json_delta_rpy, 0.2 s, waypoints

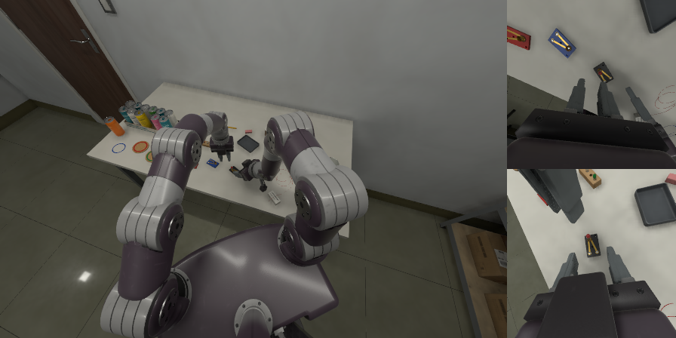R 463 -132 870, 63 32 -71, 45 -89 -1, 56. L 523 -76 915, 1 0 -100, -30 -95 0, 26. Camera 9 -26 1582, 51 -19 -84, -35 -94 0

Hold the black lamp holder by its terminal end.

{"right": {"position": {"x": 8.9, "y": 9.1, "z": -10.1}, "rotation": {"roll": 0.0, "pitch": -0.1, "yaw": -0.1}}, "left": {"position": {"x": 3.6, "y": -8.1, "z": -10.1}, "rotation": {"roll": -0.1, "pitch": -0.1, "yaw": 0.1}}}
